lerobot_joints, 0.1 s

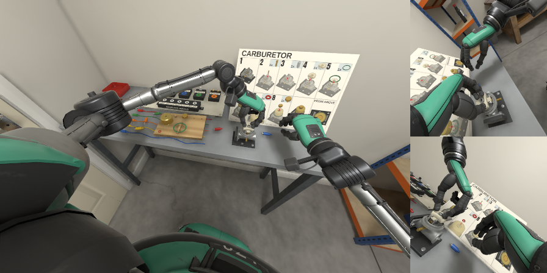R joints 15 44 -31 125 4 -33 40, 522 -97 106, 61 27 -75, 68 32 66, 8, tips 15 35 124, 21 58 125, 4 58 125, -12 59 122, -28 61 110. L joints 71 36 -67 95 84 -63 -21, 509 21 98, 2 -3 -100, -31 95 -3, 15, tips 15 -32 124, 24 -62 125, 7 -61 125, -10 -40 66, -21 -39 60. Torso joints 277. Base. Head 21 45. Camera 112 30 467, 59 26 -77, 36 -93 -3
{"right_j1.pos": 15.5, "right_j2.pos": 44.4, "right_j3.pos": -30.8, "right_j4.pos": 124.5, "right_j5.pos": 3.6, "right_j6.pos": -32.7, "right_j7.pos": 40.1, "right_grip.pos": 8, "right_thumb_x.pos": 14.8, "right_thumb_y.pos": 35.4, "right_thumb_z.pos": 124.5, "right_index_x.pos": 20.9, "right_index_y.pos": 58.3, "right_index_z.pos": 125.3, "right_middle_x.pos": 4.1, "right_middle_y.pos": 57.9, "right_middle_z.pos": 125.2, "right_ring_x.pos": -12.5, "right_ring_y.pos": 58.7, "right_ring_z.pos": 121.8, "right_little_x.pos": -27.6, "right_little_y.pos": 60.7, "right_little_z.pos": 109.5, "left_j1.pos": 71.0, "left_j2.pos": 36.3, "left_j3.pos": -66.7, "left_j4.pos": 94.7, "left_j5.pos": 84.3, "left_j6.pos": -62.9, "left_j7.pos": -21.4, "left_grip.pos": 15, "left_thumb_x.pos": 14.9, "left_thumb_y.pos": -31.6, "left_thumb_z.pos": 124.4, "left_index_x.pos": 23.7, "left_index_y.pos": -61.5, "left_index_z.pos": 125.4, "left_middle_x.pos": 6.6, "left_middle_y.pos": -60.9, "left_middle_z.pos": 125.1, "left_ring_x.pos": -9.7, "left_ring_y.pos": -40.3, "left_ring_z.pos": 66.3, "left_little_x.pos": -20.7, "left_little_y.pos": -38.8, "left_little_z.pos": 59.6, "t1.pos": 277.0, "forward.pos": 0.0, "left.pos": 0.0, "turn_left.pos": 0.0, "pan.pos": 21.5, "tilt.pos": 45.3}

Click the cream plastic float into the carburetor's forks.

{"right_j1.pos": 15.8, "right_j2.pos": 44.3, "right_j3.pos": -30.9, "right_j4.pos": 124.2, "right_j5.pos": 3.9, "right_j6.pos": -32.6, "right_j7.pos": 40.0, "right_grip.pos": 8, "right_thumb_x.pos": 14.7, "right_thumb_y.pos": 35.6, "right_thumb_z.pos": 124.6, "right_index_x.pos": 21.4, "right_index_y.pos": 58.4, "right_index_z.pos": 125.1, "right_middle_x.pos": 4.1, "right_middle_y.pos": 57.7, "right_middle_z.pos": 125.0, "right_ring_x.pos": -12.5, "right_ring_y.pos": 58.6, "right_ring_z.pos": 121.9, "right_little_x.pos": -27.5, "right_little_y.pos": 60.7, "right_little_z.pos": 109.5, "left_j1.pos": 70.0, "left_j2.pos": 36.2, "left_j3.pos": -67.2, "left_j4.pos": 94.0, "left_j5.pos": 83.9, "left_j6.pos": -62.1, "left_j7.pos": -22.2, "left_grip.pos": 15, "left_thumb_x.pos": 14.8, "left_thumb_y.pos": -32.1, "left_thumb_z.pos": 124.4, "left_index_x.pos": 23.9, "left_index_y.pos": -61.7, "left_index_z.pos": 125.2, "left_middle_x.pos": 6.6, "left_middle_y.pos": -60.9, "left_middle_z.pos": 124.5, "left_ring_x.pos": -9.7, "left_ring_y.pos": -40.4, "left_ring_z.pos": 66.4, "left_little_x.pos": -21.0, "left_little_y.pos": -38.8, "left_little_z.pos": 59.0, "t1.pos": 276.5, "forward.pos": 0.1, "left.pos": -0.1, "turn_left.pos": 0.0, "pan.pos": 21.5, "tilt.pos": 45.2}
